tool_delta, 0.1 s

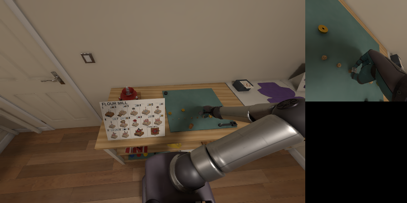R 427 712 458, 14 99 0, 4 0 100, 6, tips 15 32 124, 15 62 126, 6 44 66, -10 41 59, -21 40 53. Base. Camera 758, 0 76 65, 100 0 0

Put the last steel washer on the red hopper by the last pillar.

R499500486500500500494t502509498i501492498m500501499r500501498l500500500 B500500500
